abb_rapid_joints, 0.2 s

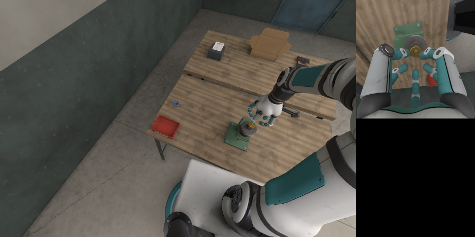R joints 5 8 125 0 47 -115, 468 -35 306, 0 0 -100, -34 94 0, 42, tips 0 -34 145, 26 -8 144, 16 22 144, -16 22 144, -26 -8 144. Torso joints 755. Camera 4 209 924, 47 16 -87, 33 -94 0
MoveAbsJ [5.0,7.8,125.3,0.0,46.9,-114.7], vmax, fine, tool0;
g_MoveTo 42.3;
Set_thumb [0.0,-33.9,145.0];
Set_index [25.6,-8.1,144.0];
Set_middle [15.7,21.7,144.0];
Set_ring [-15.5,21.7,144.0];
Set_little [-25.6,-8.2,143.9];
Set_torso [754.5];

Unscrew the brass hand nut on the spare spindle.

MoveAbsJ [5.1,8.0,125.4,0.0,46.7,-89.8], vmax, fine, tool0;
g_MoveTo 33.3;
Set_thumb [0.0,-25.9,143.0];
Set_index [16.6,-5.1,141.0];
Set_middle [10.7,13.7,141.0];
Set_ring [-10.5,13.7,141.0];
Set_little [-16.6,-5.2,140.9];
